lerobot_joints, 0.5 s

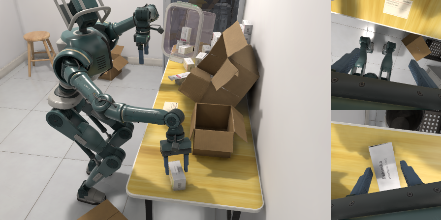R joints 75 46 -54 40 -130 89 -123, 580 -577 56, 9 -27 -96, -94 -34 0, 63. L joints 116 6 -79 90 -64 103 -91, 350 -46 279, 0 0 -100, 0 -100 0, 110. Torso joints 257. Camera 646 -1393 873, -11 83 -55, 99 14 1
{"right_j1.pos": 75.2, "right_j2.pos": 46.3, "right_j3.pos": -54.2, "right_j4.pos": 39.5, "right_j5.pos": -130.2, "right_j6.pos": 88.6, "right_j7.pos": -122.5, "right_grip.pos": 57, "left_j1.pos": 115.8, "left_j2.pos": 6.5, "left_j3.pos": -78.5, "left_j4.pos": 90.0, "left_j5.pos": -63.7, "left_j6.pos": 103.1, "left_j7.pos": -90.7, "left_grip.pos": 100, "t1.pos": 256.9}

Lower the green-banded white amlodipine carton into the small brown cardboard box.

{"right_j1.pos": 74.6, "right_j2.pos": 46.1, "right_j3.pos": -54.4, "right_j4.pos": 38.6, "right_j5.pos": -130.2, "right_j6.pos": 87.3, "right_j7.pos": -123.0, "right_grip.pos": 55, "left_j1.pos": 115.8, "left_j2.pos": 6.4, "left_j3.pos": -78.5, "left_j4.pos": 90.0, "left_j5.pos": -63.7, "left_j6.pos": 103.1, "left_j7.pos": -90.7, "left_grip.pos": 100, "t1.pos": 256.9}
